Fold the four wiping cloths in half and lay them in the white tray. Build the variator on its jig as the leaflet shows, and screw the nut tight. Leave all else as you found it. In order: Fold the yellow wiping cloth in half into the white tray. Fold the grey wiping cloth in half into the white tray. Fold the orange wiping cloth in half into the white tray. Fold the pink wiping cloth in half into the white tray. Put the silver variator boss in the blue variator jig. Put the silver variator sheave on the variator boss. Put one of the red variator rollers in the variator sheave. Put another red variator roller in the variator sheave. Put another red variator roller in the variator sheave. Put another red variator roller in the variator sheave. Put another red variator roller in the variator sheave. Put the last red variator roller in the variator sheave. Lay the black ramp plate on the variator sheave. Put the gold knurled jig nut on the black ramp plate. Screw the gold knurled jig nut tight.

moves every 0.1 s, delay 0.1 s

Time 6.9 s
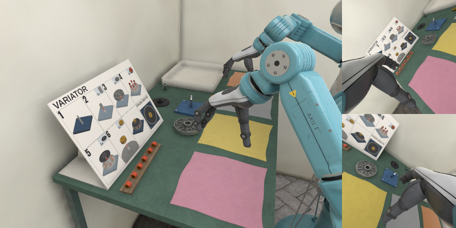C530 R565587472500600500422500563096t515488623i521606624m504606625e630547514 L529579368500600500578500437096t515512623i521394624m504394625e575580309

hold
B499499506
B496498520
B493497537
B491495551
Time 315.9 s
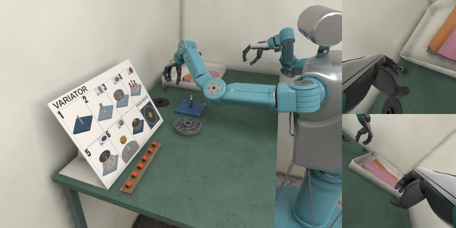C530 R607604576471594519422466552024t515527624i521566625m504566625e675619591 L502621548500600500569499428044t515483624i521424625m504423625e544602470

R501499499
L501499500500500500500
R500502500
hold
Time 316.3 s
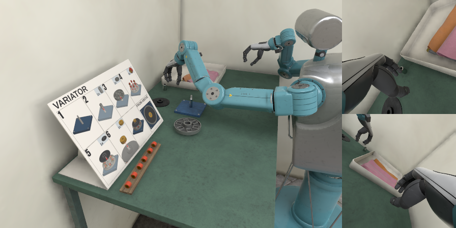C530 R607604576471594520422465551024t515527624i521566625m504566625e673620591 L503620548499600500569500428044t515483624i521424625m504423625e545606471

L499500501
L497501503
L494503506501500501500
L490504509502500502500
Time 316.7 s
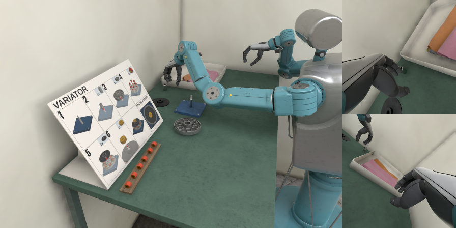C530 R607604576471594519422465551024t515527624i521566625m504566625e673621591 L502621548500600500569500428044t515483624i521424625m504423625e545605472

L488505512502500502500
L486506515503500502500
L485506515503500503500
L486505514503500503500
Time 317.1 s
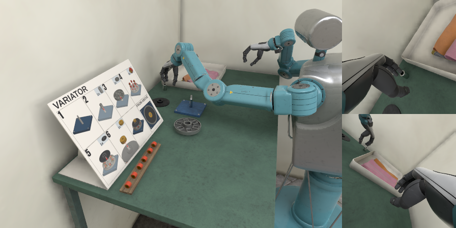C530 R607604576471594519422465551024t515527624i521566625m504566625e673621591 L497623554497600503569504428044t515483624i521424625m504423625e546603476

L489504511
L492502508502500502500
L495502505
hold
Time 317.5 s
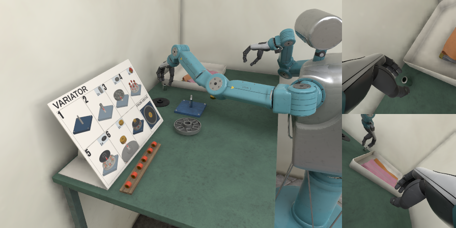C530 R607604576471594520422465551024t515527624i521566625m504566625e673620591 L492624559495600506569508428044t515483624i521424625m504423625e549599480

hold
hold
hold
L499502501t500496500i500504500m500504500
L499504501i500502500m500501500
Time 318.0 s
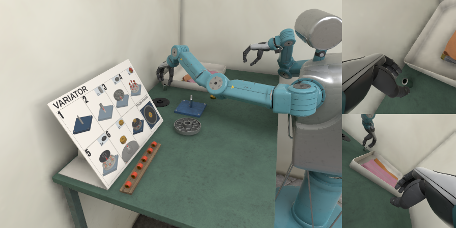C530 R607604576471594519422465551024t515527624i521566625m504566625e673621591 L492625559494600506569509428044t515483624i521424625m504423625e549599480

L499506502t500498500m500501500
L499508501t500498500m501500500
L499509501t500493499i500504500m500503500
L499511500t500499500i500499500m500500501
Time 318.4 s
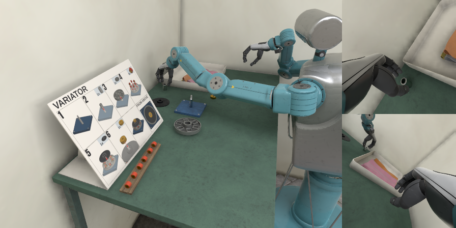C530 R607604576471594519422465551024t515527624i521566625m504566625e673621591 L491627560494600506569509428039t515480624i521426625m504425625e550599481

L500511500t500494499i500504500m500502500
L500510500t500503500i500499500m500501500
L500507500
L500505500
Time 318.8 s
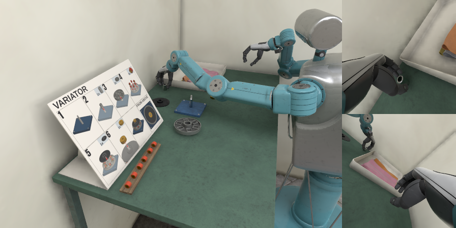C530 R607604576471594519422465551024t515527624i521566625m504566625e673621591 L491631560494600506569509428032t515475624i521429625m504427625e550602481

hold
hold
hold
Lt500496500i500504500m500505500
hold
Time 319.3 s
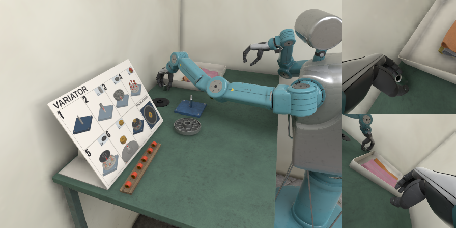C530 R607604576471594519422465551024t515527624i521566625m504566625e673621591 L491633560494600506569509428036t515479624i521427625m504428625e550602480

Lm500505500
Lt500497500i500504500m500505500
Lm500505500
Lt500497500i500504500m500505500
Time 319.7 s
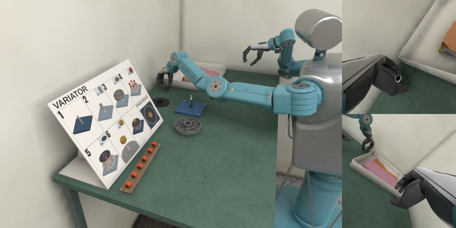C530 R607604576471594519422465551024t515527624i521566625m504566625e673621591 L491633560494600506569509428027t515475624i521432625m504433625e550602480

Li500504500m500505500
Lt500497500m500505500
Lt500497500i500504500m500505500
Lt500497501i500504501m500500499
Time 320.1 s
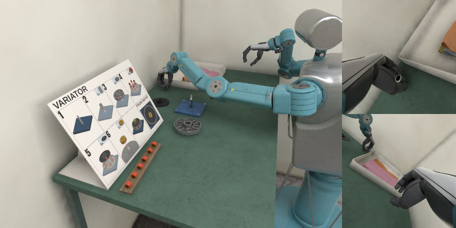C530 R607604576471594519422465551024t515527624i521566625m504566625e673621591 L491633560494600506569509428019t515472624i521436625m504439625e550602480

Lt500502500i500504500m500499499
Lt499500500i500501500m500501500
Lt500496499i500502499m500504500
Lt500491498i500504498m500504499
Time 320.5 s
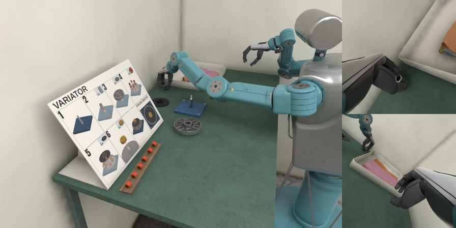C530 R607604576471594519422465551024t515527624i521566625m504566625e673621591 L491633560494600506569509428018t515472624i521439626m504439625e550602480

Lt501493499i500504499m500503499
Lt501493499i500504499m500503499
Lt500493498
hold
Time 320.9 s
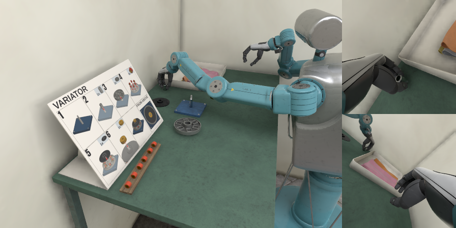C530 R607604576471594519422465551024t515527624i521566625m504566625e673621591 L491633560494600506569509428015t515471624i521440625m504441625e550602480

hold
hold
hold
hold
L500497500
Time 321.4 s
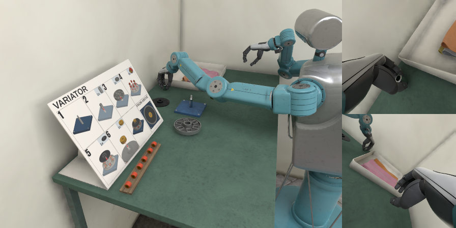C530 R607604576471594519422465551024t515527624i521566625m504566625e673621591 L491633560494600506569509428015t515470624i521440625m504441626e550602480

L500493500
L501488499
L503486498
L506484494
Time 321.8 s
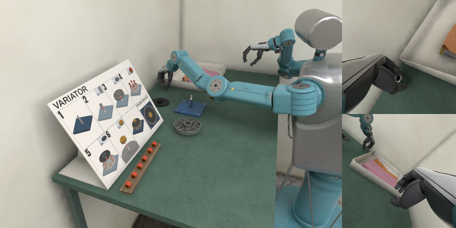C530 R607604576471594519422465551024t515527624i521566625m504566625e673621591 L491630560494600506569509428015t515470624i521440625m504441626e550601480

L509485490
L511489487
L512493486t501493498i499504498m501504498
L513496486t501492498i499505498
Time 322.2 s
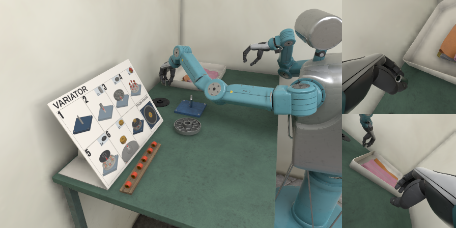C530 R607604576471594519422465551024t515527624i521566625m504566625e673621591 L495624556493600507569509428015t515470624i521440625m504441626e547604476

L514497486t501490498i499506498m501505498
L512498486m500504498
L511498487i500505498
L509499489
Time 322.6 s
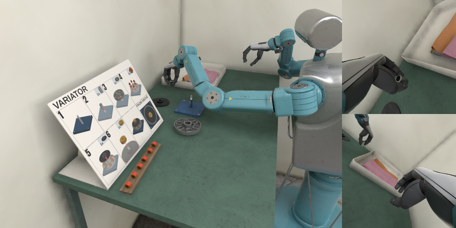C530 R607604576471594519422465551024t515527624i521566625m504566625e673621591 L500623550493600507569509428014t515470624i521440625m504442625e545610470

L506500492
L503500496
hold
hold
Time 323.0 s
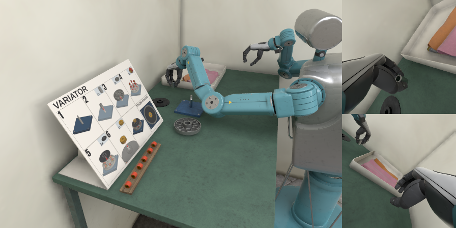C530 R607604576471594519422465551024t515527624i521566625m504566625e673621591 L503622546494600507569509428014t515470624i521440625m504442625e544613467

hold
R500497500 L501496500
R501489499e501492497 L501488500e504491501
R502480499500500501500e503484493 L501479499501500501500e510482503
R502474498e504479491 L501472499e513476505
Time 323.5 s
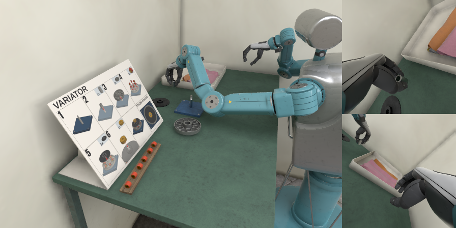C530 R607602576471594519422465551024t515527624i521566625m504566625e672619591 L503621546494600506569509428014t515470624i521440625m504442625e544611467

R501474499e502478492 L501473500e513474506
R499478501e503480492 L500478501e512475505
R499481501e505482492 L499482500e512476504
R499486501e508486491 L499488500e513479504
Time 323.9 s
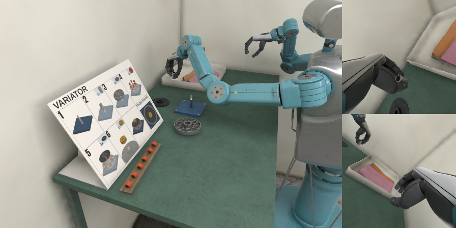C530 R607591575470594519422465551024t515527624i521566625m504566625e673610587 L503609546493600507569510428014t515470624i521440625m504442625e550601469

R498495501500500499500e506495492 L499497501499500499500e510488504
hold
hold
R500499500
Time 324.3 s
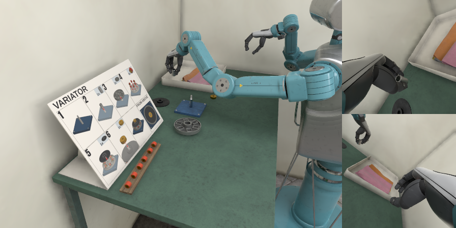C530 R607588576471594519422465552024t515527624i521566625m504566625e676607584 L503607546494600506569509428014t515470624i521440625m504442625e554595470

hold
hold
Le496497494
Le490491488
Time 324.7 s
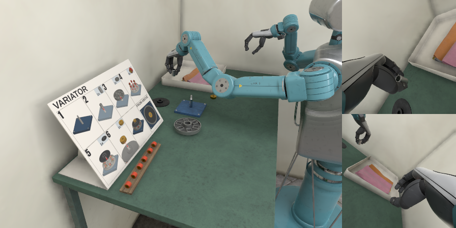C530 R607588576471594519422465552024t515527624i521566625m504566625e675607585 L503606546494600506569509428014t515470624i521440625m504442625e554595470

L500499500e488487485
Lt500490497i500504499e489486485
Le490485486
Le491483486
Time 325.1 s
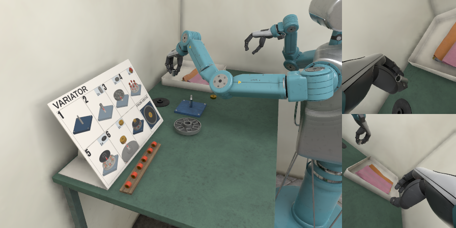C530 R607588576471594519422465552024t515527624i521566625m504566625e675607585 L503606546494600506569509428014t515470624i521440625m504442625e549590465

Le492482487
Le493482488
Le494481490
Le495480491
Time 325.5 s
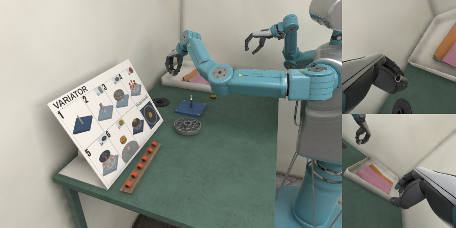C530 R607588576471594519422465552024t515527624i521566625m504566625e675607585 L503606546494600506569509428014t515470624i521440625m504441625e545583460

Le497481492
Le498481493
hold
hold
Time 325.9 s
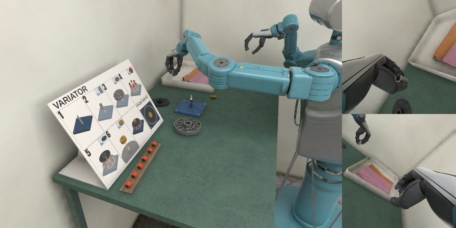C530 R607588576471594519422465552024t515527624i521566625m504566625e675606585 L503606546494600506569509428014t515470624i521440625m504441625e544574457

hold
hold
L502500496m501505498
L505500491
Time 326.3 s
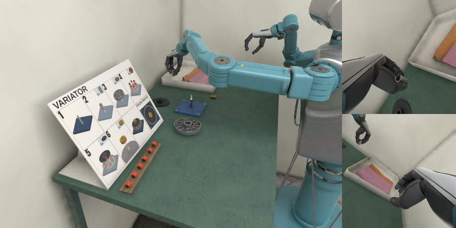C530 R607588576471594519422465552024t515527624i521566625m504566625e675607585 L503606546494600506569509428014t515470624i521440625m504441625e544574457

L507500486
L509501481
L511502477500501500500
L512502474
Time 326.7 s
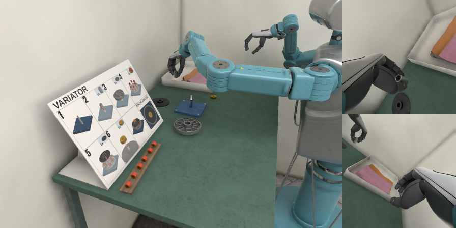C530 R607588576471594519422465552024t515527624i521566625m504566625e675607585 L506607539494600507569509428014t515470624i521440625m505441625e541575450

L513502473500500500500e495500469
L514502473e497499470
L514503474e498501473
L514503474e499502474
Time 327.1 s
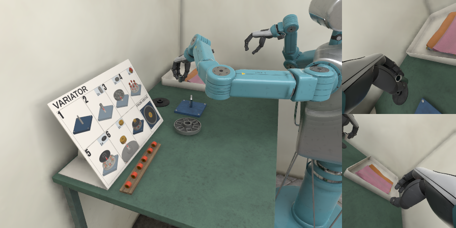C530 R607588576471594519422465552024t515527624i521566625m504566625e675607585 L512608528493600507569510428014t515470624i521440625m505441625e539576437

L513504473e500502472
L513503473e502501472
L514504474
L514504475
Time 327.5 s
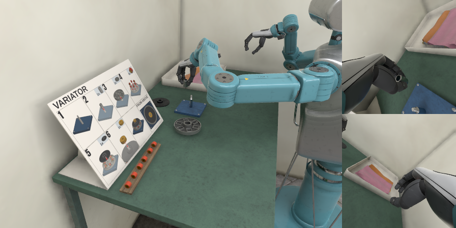C530 R607587576471594519422465552024t515527624i521566625m504566625e675607585 L517609516493600507569510428014t515470624i521440625m505441625e539577424

L512505477
L510504480
L508503484
L506502489
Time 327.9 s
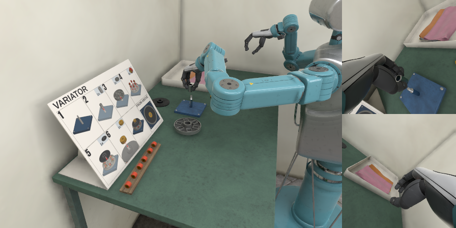C530 R607588576471594519422465552024t515527624i521566625m504566625e675607584 L522611507493600507569510428014t515470624i521440625m505441625e540577414

L503501495
hold
hold
hold
L499502499
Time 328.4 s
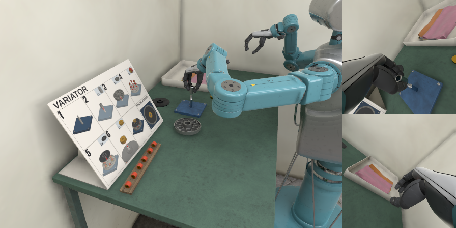C530 R607588576471594519422465552024t515527624i521566625m504566625e675606585 L523612505494600507569509428014t515470624i521440625m505441625e541578411

L498504498
L498505499m500506497
L499505500
L500505500
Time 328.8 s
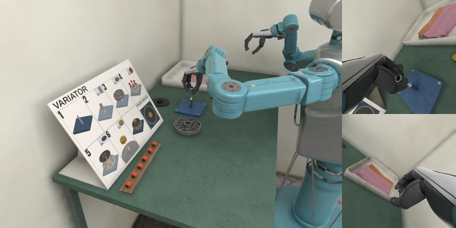C530 R607588576471594519422465552024t515527624i521566625m504566625e675606585 L522613504494600507569509428014t515470624i521440625m505441625e541578411

L501506499
L500506500
L500506500
L500505500
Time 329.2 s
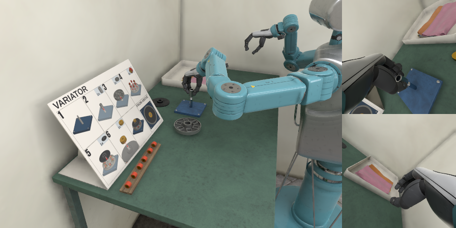C530 R607588576471594519422465552024t515527624i521566625m504566625e675606585 L523616504494600507569509428014t515470624i521440625m504442625e541579410

L500505500
L500505500
L500506500
L500506500
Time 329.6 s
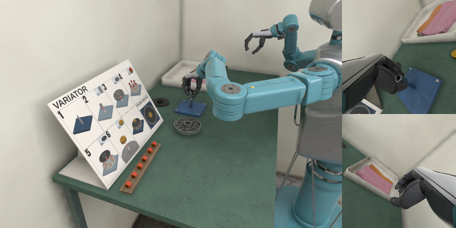C530 R607588576471594519422465552024t515527624i521566625m504566625e675606585 L523618504494600507569509428014t515470624i521440625m504442625e541580410

L500505500
L500505500
L500505500
L500505500
